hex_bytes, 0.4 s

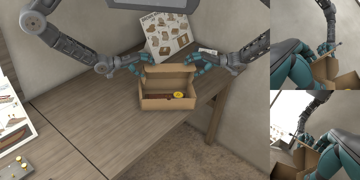R 282 762 1064, -77 64 -2, -63 -76 13, 68, tips 15 6 124, 21 88 125, 4 89 125, -12 83 121. L 67 761 1057, 77 64 8, -62 77 -19, 65, tips 15 -7 125, 21 -87 126, 4 -87 125, -12 -82 122. Base. Camera 966, 1 65 76, 100 -1 0

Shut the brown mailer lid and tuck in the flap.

8B875C86B7E48686864678007F380080080080080180E7FF80080D8008B58A187580E85897846580180D8008027F18008007F18008007F2800800800800
